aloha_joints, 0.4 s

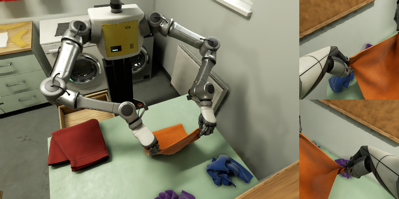R joints 67 42 -76 94 24 -47 83, 784 -51 1017, 26 22 -94, 94 17 30, 0, tips 18 48 133, 27 57 137, 6 47 131, -11 51 131. L joints 59 58 -75 95 27 -31 76, 783 220 991, 26 -22 -94, -94 17 -30, 0, tips 19 -51 133, 27 -60 137, 5 -41 130, -11 -51 132. Torso joints 785. Base. Camera 1065 -231 1748, -59 29 -75, 39 92 5
[1.036, 1.020, -1.312, 1.653, 0.467, -0.546, 1.327, 0.00, 0.019, -0.051, 0.133, 0.027, -0.060, 0.137, 0.005, -0.041, 0.130, -0.011, -0.051, 0.132, 1.167, 0.736, -1.335, 1.638, 0.411, -0.825, 1.449, 0.00, 0.018, 0.048, 0.133, 0.027, 0.057, 0.137, 0.006, 0.047, 0.131, -0.011, 0.051, 0.131, 0.785, 0.000, 0.000, 0.000]

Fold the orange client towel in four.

[1.050, 0.920, -1.357, 1.463, 0.524, -0.464, 1.269, 0.00, 0.024, -0.088, 0.110, 0.018, -0.029, 0.122, 0.005, -0.039, 0.128, -0.011, -0.052, 0.132, 1.154, 0.654, -1.354, 1.446, 0.446, -0.715, 1.388, 0.00, 0.024, 0.086, 0.110, 0.018, 0.028, 0.123, 0.005, 0.042, 0.128, -0.011, 0.051, 0.131, 0.785, 0.000, 0.000, 0.000]
